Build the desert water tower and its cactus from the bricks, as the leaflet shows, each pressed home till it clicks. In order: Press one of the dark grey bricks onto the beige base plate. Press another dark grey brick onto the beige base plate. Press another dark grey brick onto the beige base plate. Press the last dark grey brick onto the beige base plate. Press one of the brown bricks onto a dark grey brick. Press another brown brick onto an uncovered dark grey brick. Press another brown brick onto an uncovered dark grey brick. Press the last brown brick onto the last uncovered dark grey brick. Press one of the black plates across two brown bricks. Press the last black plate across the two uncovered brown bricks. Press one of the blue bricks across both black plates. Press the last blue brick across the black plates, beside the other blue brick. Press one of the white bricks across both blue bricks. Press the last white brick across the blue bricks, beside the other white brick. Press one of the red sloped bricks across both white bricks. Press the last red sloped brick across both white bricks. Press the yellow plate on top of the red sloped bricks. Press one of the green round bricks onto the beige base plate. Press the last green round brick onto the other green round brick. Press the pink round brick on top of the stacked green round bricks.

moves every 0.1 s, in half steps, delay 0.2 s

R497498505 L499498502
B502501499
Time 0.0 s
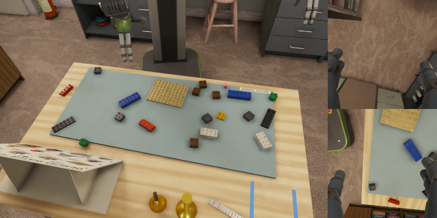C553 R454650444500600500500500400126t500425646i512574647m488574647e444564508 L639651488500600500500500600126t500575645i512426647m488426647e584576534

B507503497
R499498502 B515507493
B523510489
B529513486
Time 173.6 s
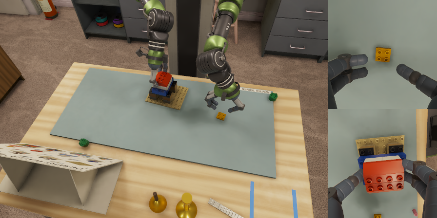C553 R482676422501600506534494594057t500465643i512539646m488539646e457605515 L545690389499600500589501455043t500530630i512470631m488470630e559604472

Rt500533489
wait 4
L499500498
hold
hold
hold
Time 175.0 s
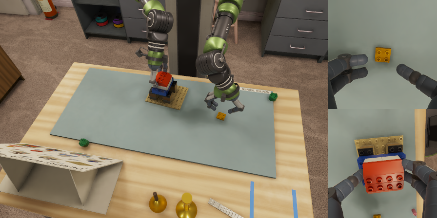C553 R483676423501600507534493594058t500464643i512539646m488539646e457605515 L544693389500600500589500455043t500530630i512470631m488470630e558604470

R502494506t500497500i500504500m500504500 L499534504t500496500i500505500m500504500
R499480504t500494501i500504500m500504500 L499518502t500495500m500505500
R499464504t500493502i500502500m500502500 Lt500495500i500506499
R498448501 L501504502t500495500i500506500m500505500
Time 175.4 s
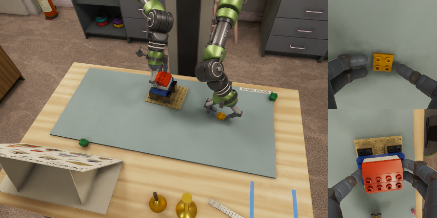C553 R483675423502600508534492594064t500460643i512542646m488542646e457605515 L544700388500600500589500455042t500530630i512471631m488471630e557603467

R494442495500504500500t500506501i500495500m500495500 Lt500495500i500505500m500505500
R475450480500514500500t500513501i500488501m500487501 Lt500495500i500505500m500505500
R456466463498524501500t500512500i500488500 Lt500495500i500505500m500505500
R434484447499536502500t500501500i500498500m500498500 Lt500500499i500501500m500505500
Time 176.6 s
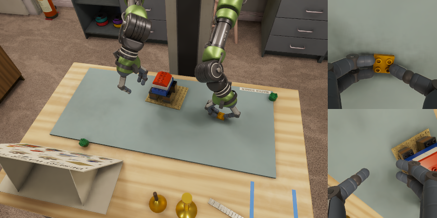C553 R458667403503600505573494569045t500469645i512531646m488531646e459604498 L544700388500600500589500455021t500519628i512481630m488481630e557603467

R414528430495548506500 L501452502i500503499
R414530430495548506500 L501466502t500496498i500504499m500503499
R415532432497546505500
R423532438497542505500 Lt500495498i500505499m500504499
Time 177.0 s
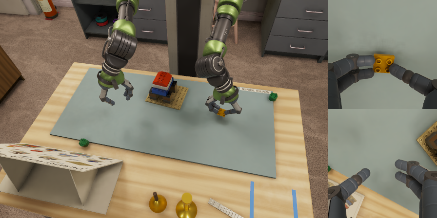C553 R442672389502600502590497543043t500469645i512530646m488529646e457599479 L544692389500600500589500455021t500519628i512481630m488481630e558604471

R434530447499536502500
R451524462499528502500 Lt500494497i500506498m500505498
R468516476499518502500
R484510490
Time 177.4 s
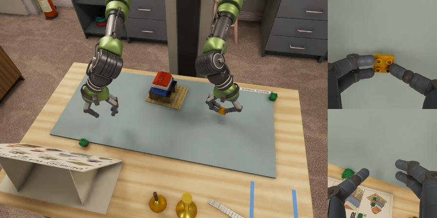C553 R430677380501600501598499522044t500469645i512530646m488530646e454591464 L544691388500600500589500455021t500519629i512481631m488481631e558604471

hold
hold
hold
hold
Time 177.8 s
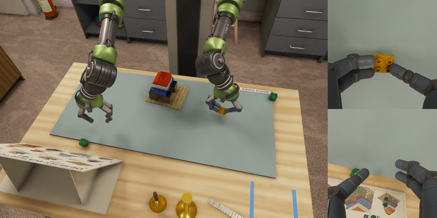C553 R426680376500600500599500514044t500469645i512530646m488530646e452586456 L544691388500600500589500455021t500519629i512481631m488481631e558604471

hold
L488490508500510500500
L472478517500522500500
L443462534499540498500
L419450549499558498500
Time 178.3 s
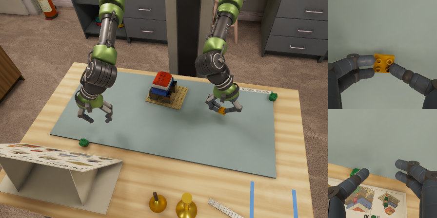C553 R426680376500600500599500514044t500469645i512530646m488530646e452586456 L543690389500600500588500452021t500519629i512481631m488481631e559604473

L399442560499570498500
L390440564500578500500
L387442567500582500500
L385446568498584501500
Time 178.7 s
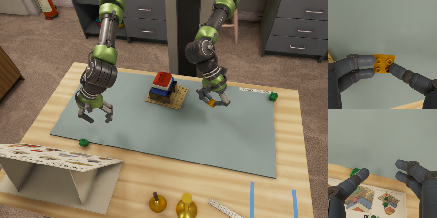C553 R426680376500600500599500514044t500469645i512530646m488530646e452586456 L532684395502600500572499430021t500519629i512481631m488481631e561605480

L385450568498584501500
L383454569501584502500
L381458569501586502500
L383464569501584502500
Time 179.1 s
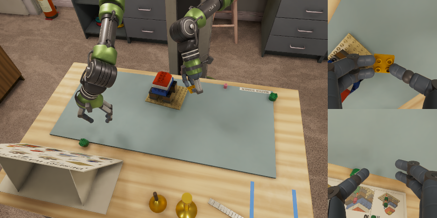C553 R426680376500600500599500514044t500469645i512530646m488530646e451586456 L513674406502600498532498405021t500519629i512481631m488481631e565605487

L394478563501576502500
L412492554501564502500
L440506537501544502500
L466516520501526502500
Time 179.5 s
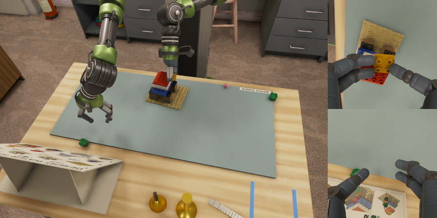C553 R426680376500600500599500514044t500469645i512530646m488530646e452586456 L492668419501600498480498402021t500519629i512481631m488481631e565605487

L486514508
L495508504
hold
hold
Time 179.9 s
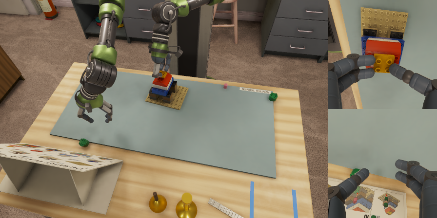C553 R426680376500600500599500514044t500469645i512530646m488530646e452586456 L486670422500600498465498406021t500519629i512481631m488481631e564605486

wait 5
L501502504
L502508506501500502500
L502512506
L501512504
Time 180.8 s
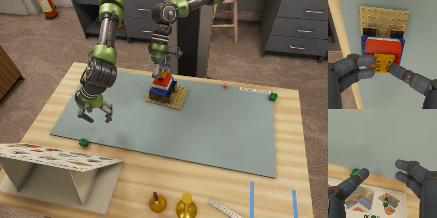C553 R426680376500600500599500514044t500469645i512530646m488530646e452586456 L486670422500600498465498406021t500519629i512481631m488481631e564605486

L503508503
hold
L501502504
L497502505
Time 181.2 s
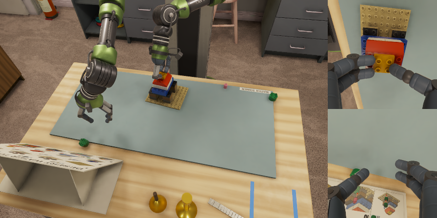C553 R426680376500600500599500514044t500469645i512530646m488530646e452586456 L486672423499600498465498406021t500519628i512481631m488481631e565605487

L497502503
L498502499
L501502498
L503504497
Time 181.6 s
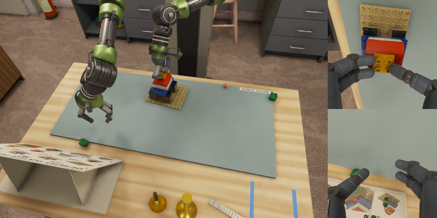C553 R426680376500600500599500514044t500469645i512530646m488530646e452585456 L486672423499600498465498406021t500519628i512481631m488481631e565605486

L504508501
L503512503
L503520503
L501526504
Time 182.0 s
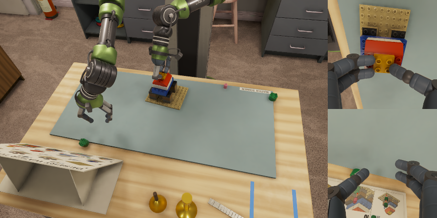C553 R426680376500600500599500514044t500469645i512530646m488530646e452585456 L486673422499600498465498406021t500519628i512481631m488481630e565605486

L501522504t500494498i500505498m500503499
hold
hold
hold
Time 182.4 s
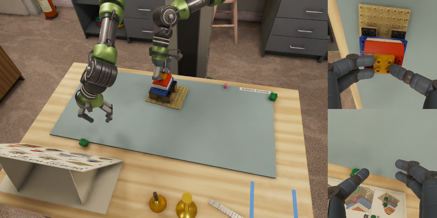C553 R426680376500600500599500514044t500469645i512530646m488530646e451585456 L486674422499600497465497406021t500519628i512480629m488481630e564605486

L501510504t500497500i500503500m500502500
L503502503t500501500i500501500m500501500
L501500504t500502500i500499500m500499500
L501498504t500503500i500497500m500497500
L501496504t500505500i500495500m500495500
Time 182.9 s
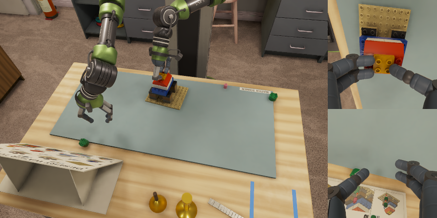C553 R426680376500600500599500514044t500469645i512530646m488530646e451585456 L486674422499600498465498406022t500519627i512480629m488480629e564605486

L503492503t500508501i500492501m500493501
L505482503m500494501
L510474499500498500500t500505502
L534470488500490500500
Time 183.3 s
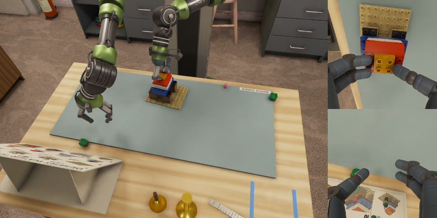C553 R426680376500600500599500514044t500469645i512530646m488530646e451586456 L486673423499600498465498406033t500525628i512475630m488475630e565605486

L565474474500480500500
L597484462500470500500
L618492456500462500500
L628500453500460500500
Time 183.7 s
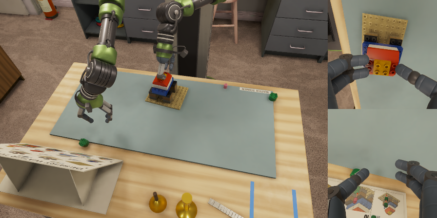C553 R426680376500600500599500514044t500469645i512530646m488530646e452586456 L492669420499600498471498404039t500529629i512472630m488473630e567605488

L632504452499458498500
L634508452501458498500
L633510450499458498500
L633512450499458498500
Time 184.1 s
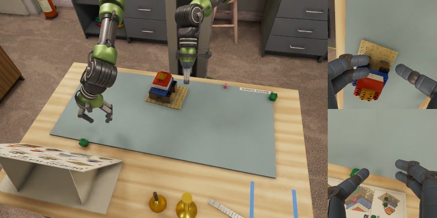C553 R426680376500600500599500514044t500469645i512530646m488530646e452586456 L513669412499600499494499400039t500529629i512472630m488473630e572605494

L631514450499458498500
L631516450499458498500
L631518448499458498500
L631518448499458498500
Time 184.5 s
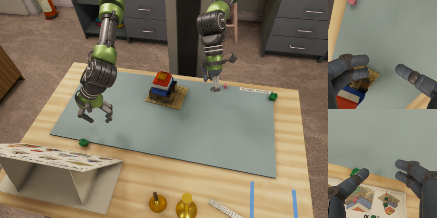C553 R426680376500600500599500514044t500469645i512530646m488530646e451586456 L535671403499600499518500402039t500529629i512472630m488473630e570604498

L631520450499458498500
L631522450499458498500
L627524451499460498500
L615524457499464498500
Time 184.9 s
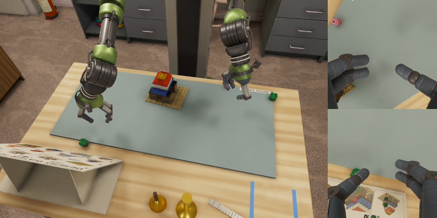C553 R426680376500600500599500514044t500469645i512530646m488530646e451586456 L557674394499600500542500409039t500529629i512472630m488473630e566605495

L597522462499470498500
L573518472499478498500
L549512481499484498500
L527506492
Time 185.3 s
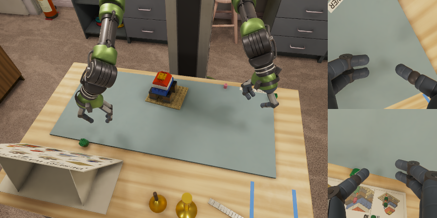C553 R426680376500600500599500514044t500469645i512530646m488530646e452586456 L577679386499600500560500420039t500529629i512472630m488473630e564605485

hold
hold
hold
hold
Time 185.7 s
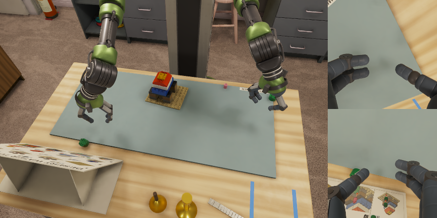C553 R426680376500600500599500514044t500469645i512530646m488530646e452586456 L580680385500600500563500422039t500529629i512472630m488473630e565605483

hold
hold
L498500501
hold
hold
L499498502
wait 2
Lt500502502i500498502m500498502
Lt500513511i500488511m500488511
Lt500529517i500472517m500471517
Lt500539514i500465515m500465515
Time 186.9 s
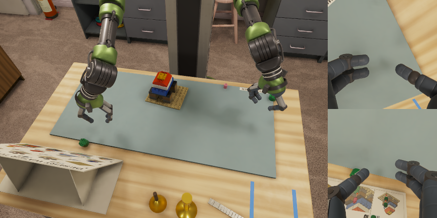C553 R426680376500600500599500514044t500469645i512530646m488530646e452586456 L580680385500600500563499422040t500529630i512472630m488472631e565605483

Lt500533506i500470507m500470507
hold
Lt500509499i500489499m500489499
Li500494499m500494499
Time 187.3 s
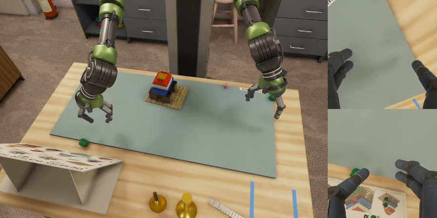C553 R426680376500600500599500514044t500469645i512530646m488530646e452586456 L580680385500600500563499422119t500570646i512434648m488434648e565605483

Lm500496499
R499496502
hold
Re500506500
Re499512504
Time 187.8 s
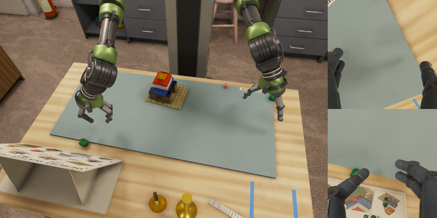C553 R426680376500600500599500514044t500469645i512530646m488530646e452586456 L580680385500600500563499422126t500576646i512426647m488426647e565605483

Re500520506 Le500514500
Re500524508 Le500518500
Re500526508 Le500520500
Re501530510 Le500524500
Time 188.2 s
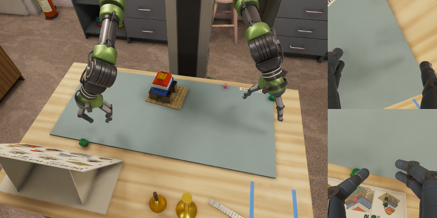C553 R426680376500600500599500514044t500469645i512530646m488530646e452588457 L580680385500600500563500422126t500576646i512426647m488426647e565606483

Re501534510 L501496502e500526500
Re501538510 Le500530500
Re501542510 Le500534500
Re502544512 Le500538500
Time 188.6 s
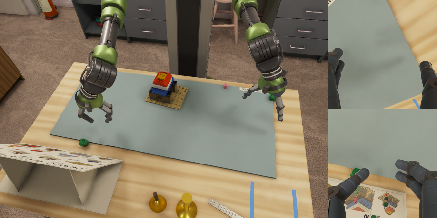C553 R426680376500600500599500514044t500469645i512530646m488530646e452593459 L580680385500600500563499422126t500576646i512426647m488426647e565610484

Re501548510 Le500540500
R501496502e501548510 L499498502e500542500
Re500550508 Le499546498
Re500552508 Le499548498
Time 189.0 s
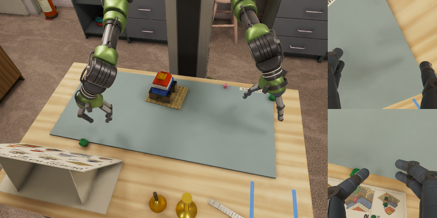C553 R426680376500600500599500514044t500469645i512530646m488530646e452601462 L580679385500600500563499422126t500576646i512426647m488426647e565616485

Re500554506 Le501550496
Re499554504 Le501552496
Re499554502 Le500552494
Re500554500 Le500552492
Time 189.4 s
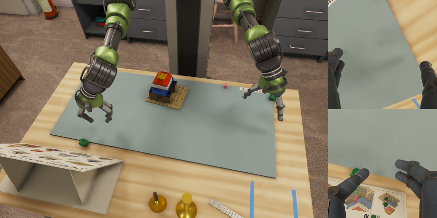C553 R426679376500600500599500514044t500469645i512530646m488530646e452612464 L580679385500600499563499422126t500576646i512426647m488426647e564626485

Re500552500 Le501552489
Re499552498 Le501552489
Re499552496 Le500552487
Re499550496 Le500554485
